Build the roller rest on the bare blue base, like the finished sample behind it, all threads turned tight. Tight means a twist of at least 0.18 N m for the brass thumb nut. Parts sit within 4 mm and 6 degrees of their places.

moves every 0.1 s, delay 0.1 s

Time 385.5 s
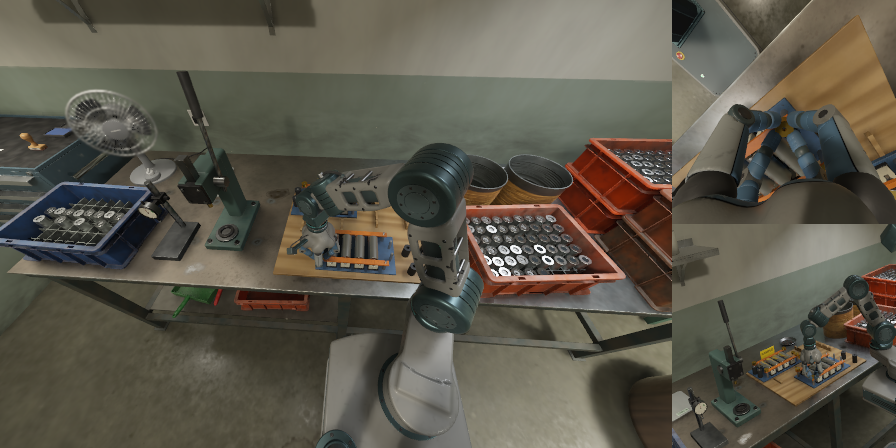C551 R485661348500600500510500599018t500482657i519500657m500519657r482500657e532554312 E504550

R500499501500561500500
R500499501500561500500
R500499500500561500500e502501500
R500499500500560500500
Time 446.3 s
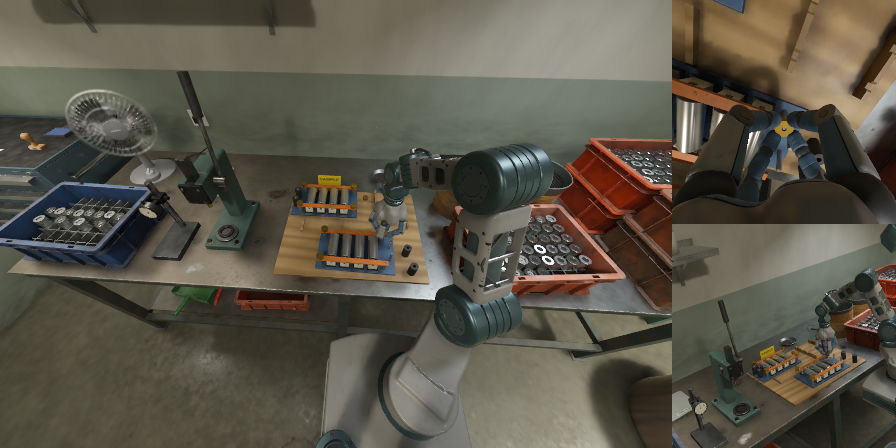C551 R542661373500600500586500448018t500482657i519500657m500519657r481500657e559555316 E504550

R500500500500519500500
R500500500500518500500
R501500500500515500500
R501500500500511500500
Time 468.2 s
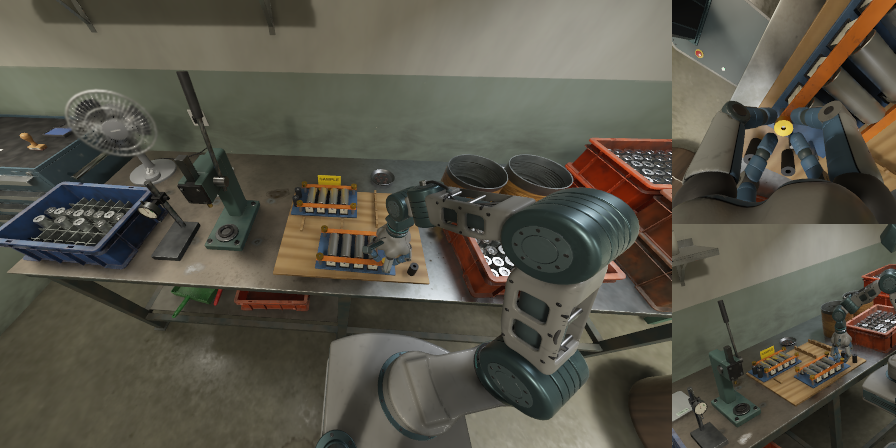C551 R539660343500600501503499600032t500475657i525500657m500526658r474500657e567555290 E504550

R500500500500440500500e500501500
R500500500499439500500
R500500499500439499500
R500500500500440499500
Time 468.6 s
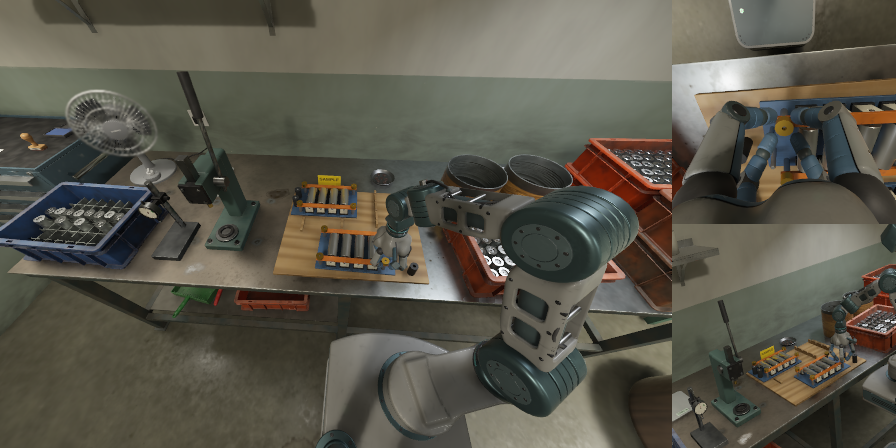C551 R539660343500600500424500565032t500475657i525500657m500526658r474500657e567554291 E504550

R500500500500440500500
R500500500500440500500
R500500500500440500500
R500500500500440499500e499501499
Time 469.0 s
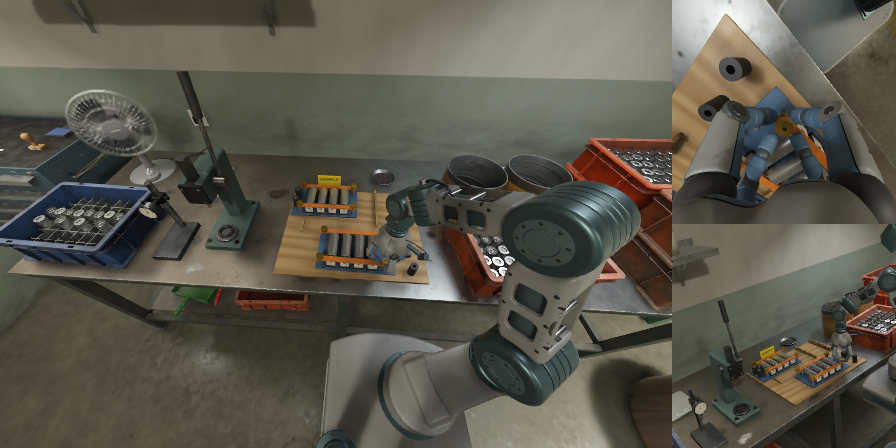C551 R539661343500600500401500483032t500475657i525500657m500526658r474500657e568553292 E504550

R500500500500439499500
R500500499500439500500
R499500501500440500500
R500500500500440500500
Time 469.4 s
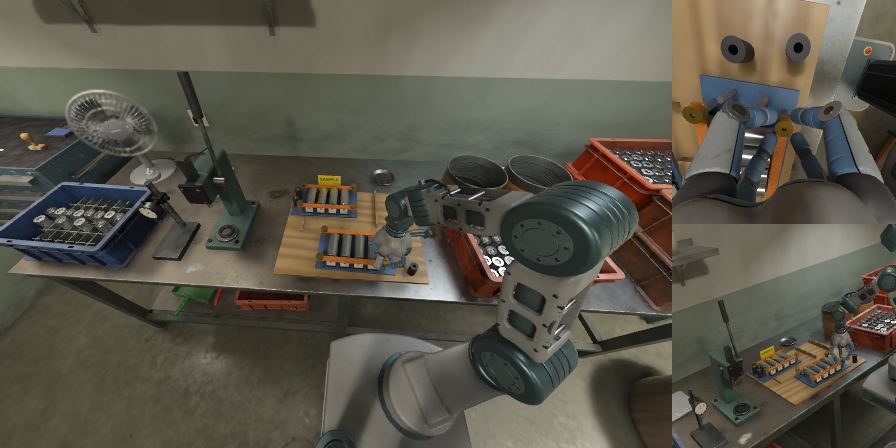C551 R539661343500600500452500413032t500475657i526500657m500526658r474500657e567553292 E504550

R500499500501440500500
R500500500501444500500
R500500500500464500500
hold
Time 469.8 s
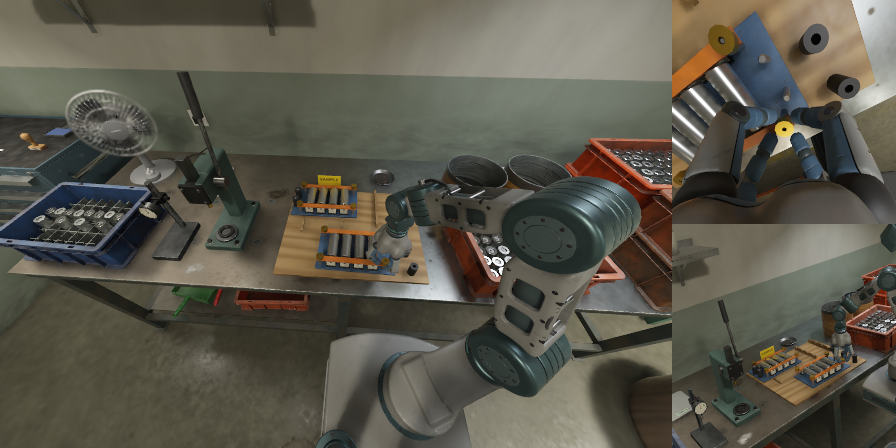C551 R539661343500600500520500402032t500475657i526500657m500526658r474500657e567553292 E504550

R500500500500498500500
hold
hold
R500500500500502500500t500505500i495500500m500494499r504500500
R500499500500507500500
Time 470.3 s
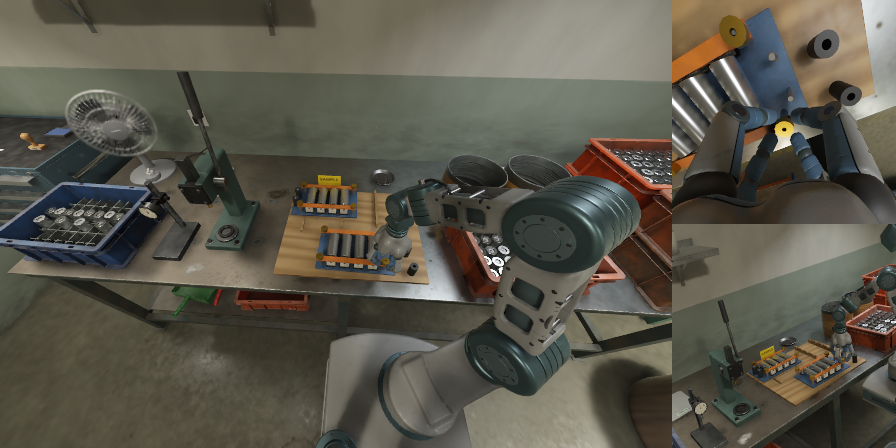C551 R539661343500600500526500403032t500475657i526500657m500526658r474500657e567553292 E504550

R500500500500527500500t500505500m500494500r504500500e500503498
R500500500500548500500t500505500i495500500m500495500r505500500
R501500500500559500500t500505500i495500500m500501500
R500500500500560500500t500500499i498500500r502500500
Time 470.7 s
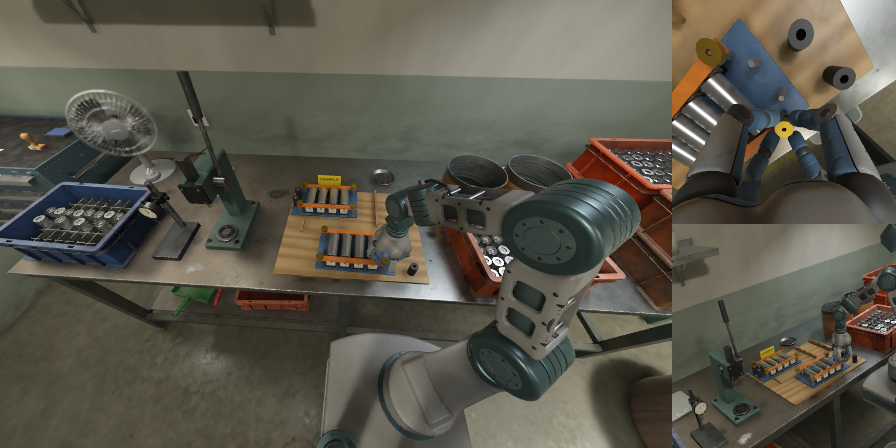C550 R539660343500600500477500403022t500480658i520500658m500521658r479500658e567553292 E504550

R500500500500560500500t500505497i492500496m500490495r508500496
R500500500500561500500t500510494i484500491m500480490r516500491e500502498
R500500500500561501500t500515492i477500486m500475487r522500487
R500500500500561501500i478500487m500477488r521500488
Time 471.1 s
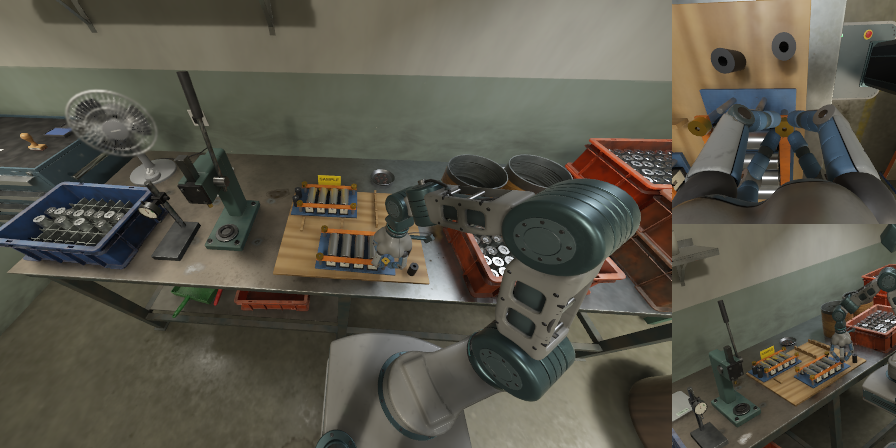C551 R539661343501600500415501447020t500481657i519500657m500520657r480500657e567553291 E504550

R500499501500560500500
R500499501500560500500t500513494i479500488r520500489e499503498
R500499501500561500500
R500499501500561501500m500478489
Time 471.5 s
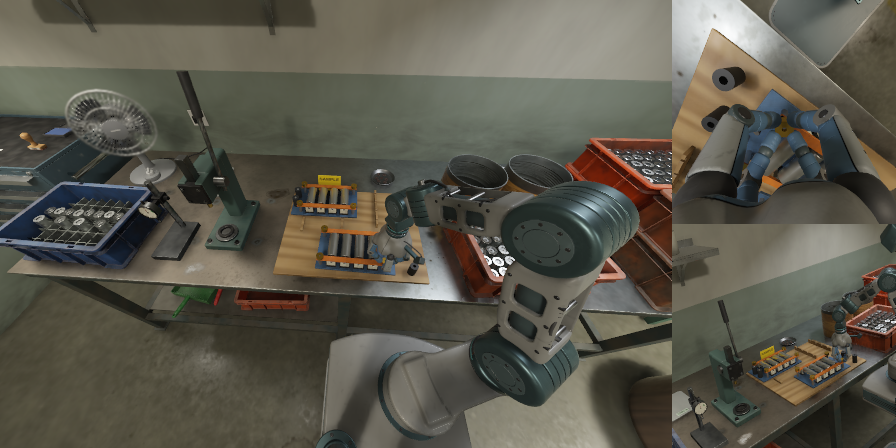C551 R539661343501600500405500532018t500482656i519500657m500519657r481500656e567554291 E504550

R500500501500561501500
R500499501501561500500
R500499501500561500500e500503497
R500500501500561500500
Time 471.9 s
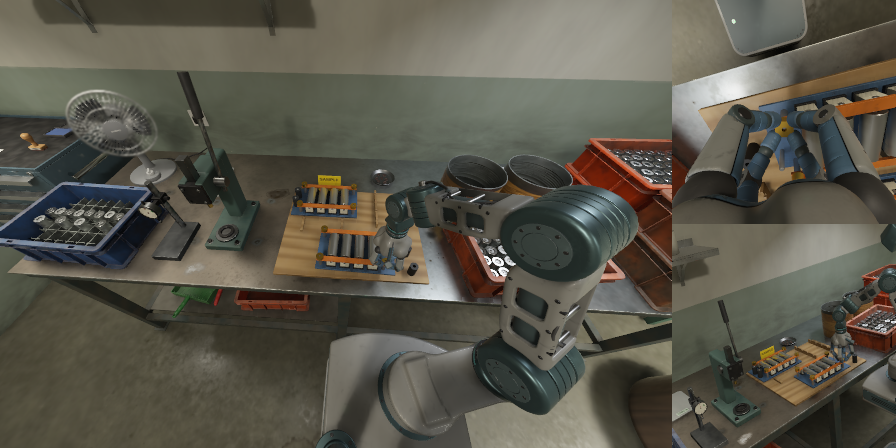C551 R539661343500600500477500597018t500482657i519500657m500519657r481500656e567555290 E504550

R500499501500560500500
R501499501500560500500
R501500501501561501500
R501500501501561501500e500504496
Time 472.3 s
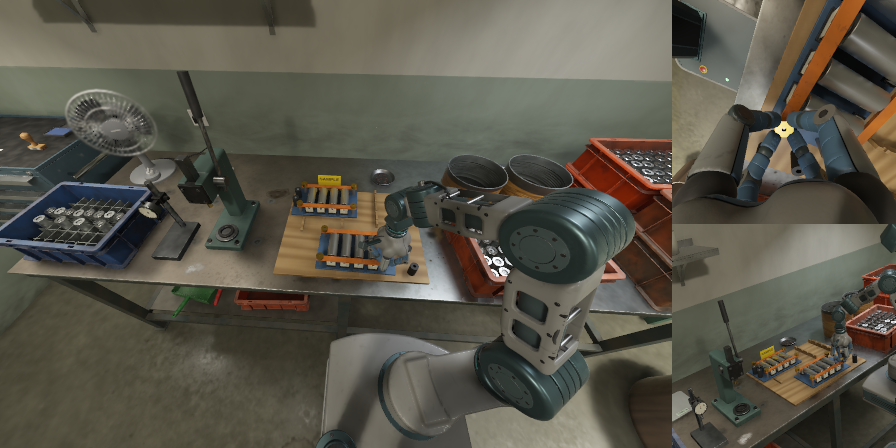C551 R539661343500600500561500579018t500482657i519500657m500519657r481500656e567555290 E504550

R501499501500561500500
R501499501500561500500
R501500501500561500500
R501500500500561500500
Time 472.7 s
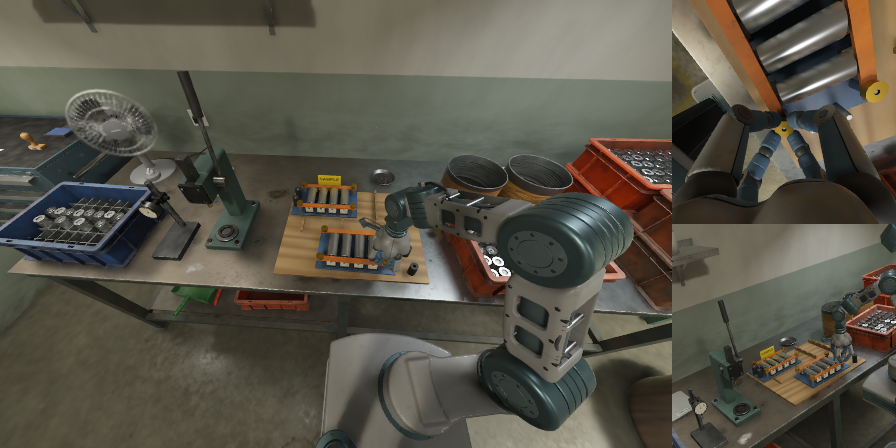C551 R539661343500600500600500502018t500482657i518500657m500519657r481500657e567557289 E504550

R501500500500560500500e499504496
R501500500501556500500i479499487r520499489
R501499500501536500500i479499488r520499489
R501500500500514500500i479499487r520499489
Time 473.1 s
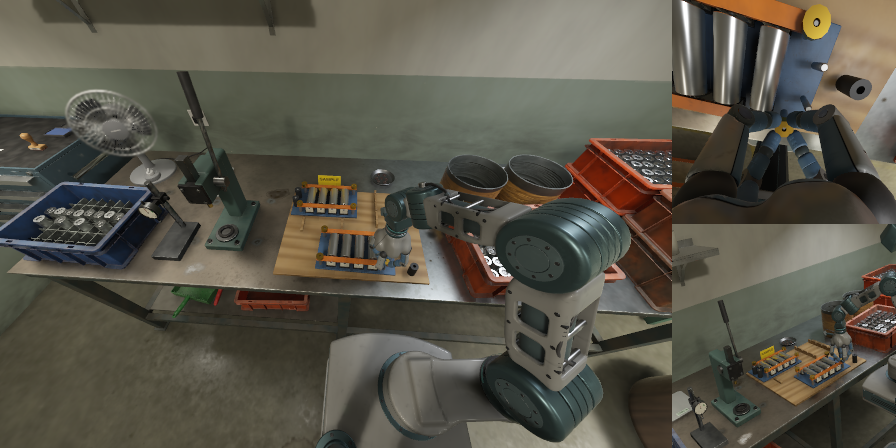C550 R539661343500600500574500433018t500482657i519500657m500519657r481500656e566558288 E504550

Ri479498488r520498489
Ri479498488r520498489
Rt500510495i484499491m500483491r515499492
R501499500500498500500t500503499i494500498m500494498r505500498
R501499499500497500500t500499500i501500500m500501500r499500500
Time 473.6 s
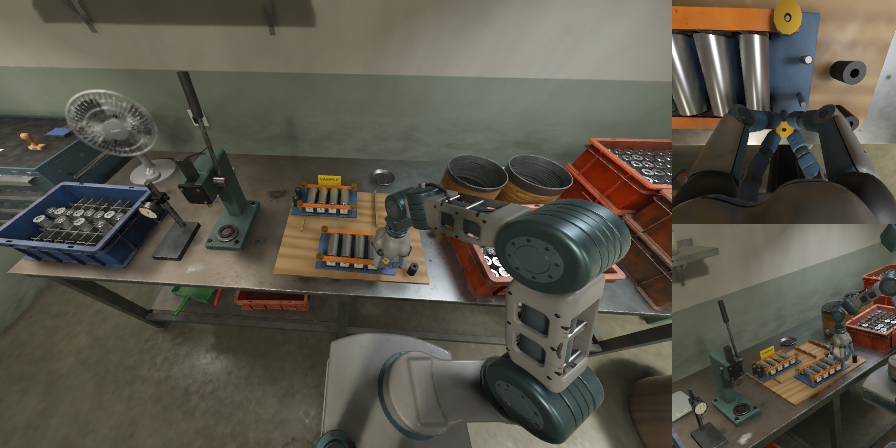C551 R539661343500600500565500424019t500482657i518500657m500519657r481500657e566558288 E504550

R500500499500497500500t500497500i503500500m500503500r497500500
R500500500500493500500t500496500i504500500m500504500r496500500
R500500500500473500500
R500500500500452500500t500498500m500503500r499500500
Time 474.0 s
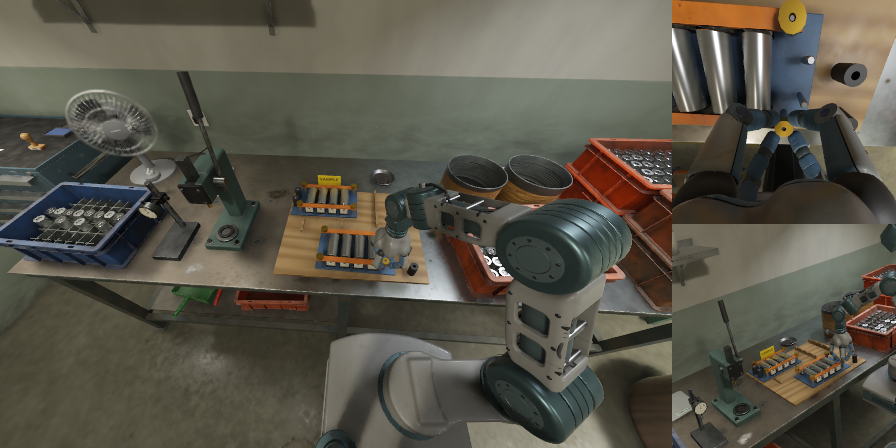C551 R539661343500600500573500432026t500478657i522500657m500523658r477500657e567557288 E504550

R500500500500442500500t500498500i502500500r499500500
R500500500500440500500i502500500r499500500
R500500500500439500500m500501500e500501500
R500500500500440500500t500499500
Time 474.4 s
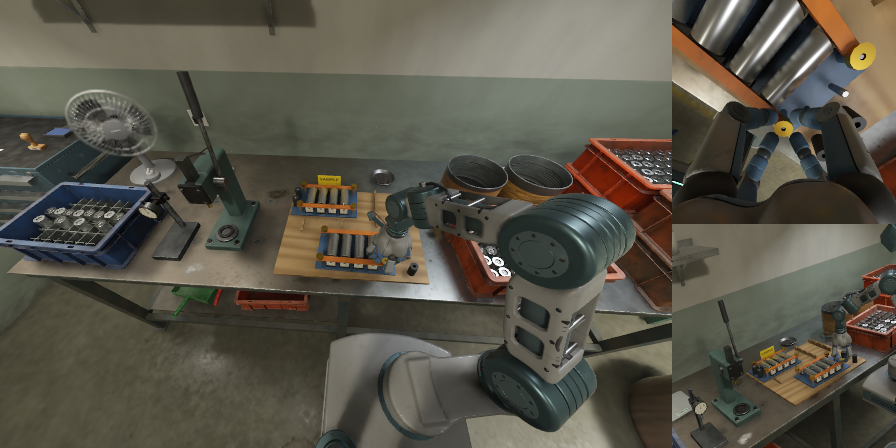C551 R539661343500600500600500509030t500476657i524500657m500525658r476500657e567556289 E504550

R500499499500440500500i501500500
R500500500500439499500
R500500500500439499500r499500500
R500500500500440500500
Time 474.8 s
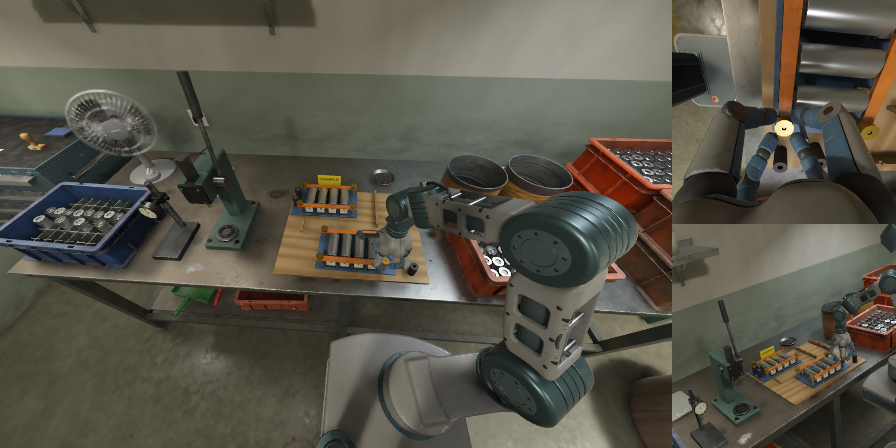C551 R539661343500600500564500576031t500475657i525500657m500525658r475500657e567556289 E504550

R500500500500440500500
R500500500500440499500e500499499
R500500500500440499500
R500500500500440500500
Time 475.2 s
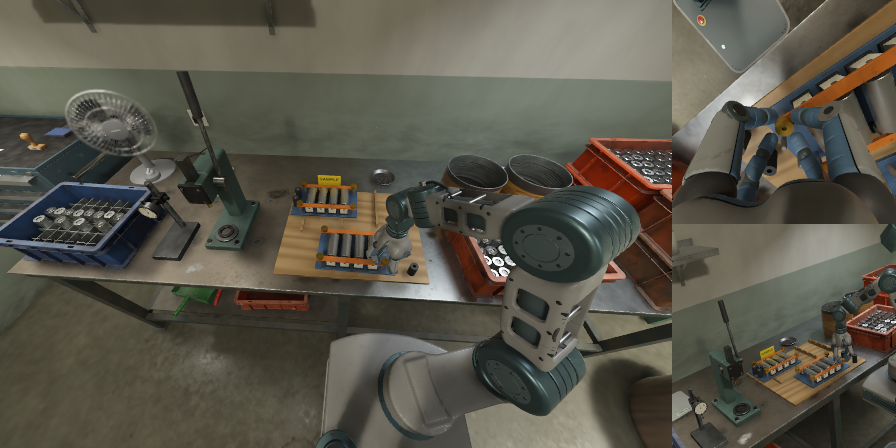C551 R539661343500600501471499596031t500475657i525500657m500525658r474500657e567555290 E504550

R500500501500439500500
R500500500500439499500
R500499500500440499500
R500500500500440499500e499501500
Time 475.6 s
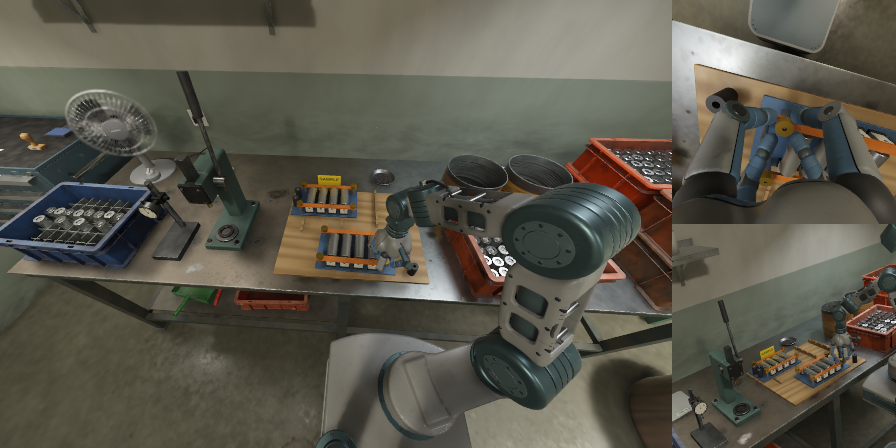C551 R539661343500600500412500547031t500475657i525500657m500525658r474500657e567554291 E504550

R500500500500440500500
R500500499500440500500
R499500500500440500500
R500500500500440499500
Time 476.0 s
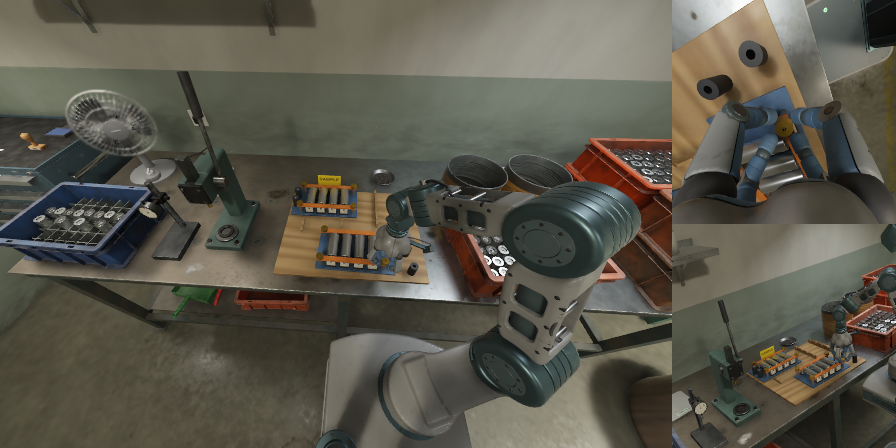C551 R539661343500600500412500452031t500475657i525500657m500525658r474500657e567553292 E504550

R500499500500439499500
R500500500500439500500
R500500500500440500500e500501499
R500500500500444500500
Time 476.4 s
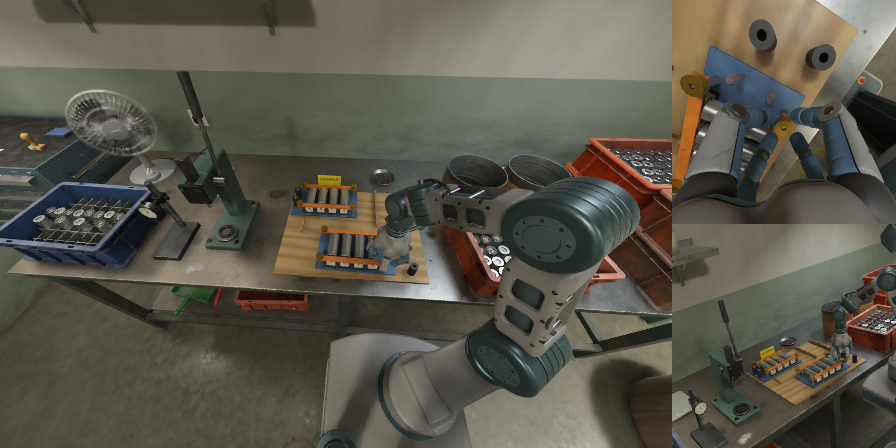C551 R539661343500600500483500401031t500475657i525500657m500525658r474500657e567553292 E504550

R500500500500464500500
hold
R500500500
hold
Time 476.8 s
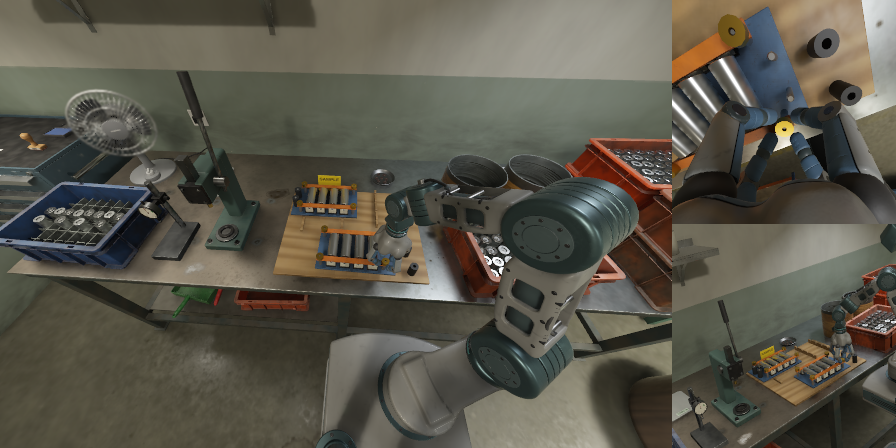C551 R539661343500600500525500403031t500475657i525500657m500525658r474500657e567553292 E504550

Rt500504500i495500500m500495500r504500500
R500500500500502500500
R500500500500507500500t500504500i495500500m500495500
R500500500500527500500t500504500i495500500m500495500r504500500
